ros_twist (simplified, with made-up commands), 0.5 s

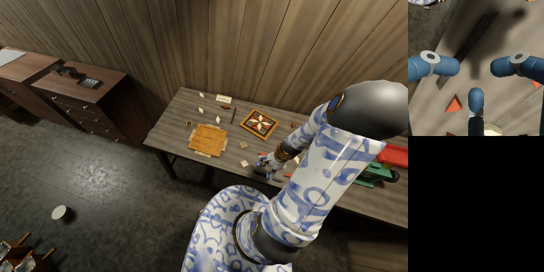R 375 -48 866, 0 0 -100, 100 6 0, 35, tips 0 -27 133, 21 13 133, -21 13 133. Base. Camera 7 175 1583, 52 19 -83, 34 -94 0

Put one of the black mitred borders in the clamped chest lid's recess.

twist: {linear: {x: 0.004, y: 0.006, z: -0.047}, angular: {x: 0.00, y: 0.01, z: -0.13}}
gripper: {position: 0.033}
thumb: {thumb_x: 0.000, thumb_y: 0.000, thumb_z: 0.000}
index: {index_x: 0.000, index_y: 0.000, index_z: -0.002}
middle: {middle_x: 0.000, middle_y: 0.000, middle_z: -0.002}
cmd_vel: {linear: {x: 0.000, y: 0.000}, angular: {z: 0.000}}
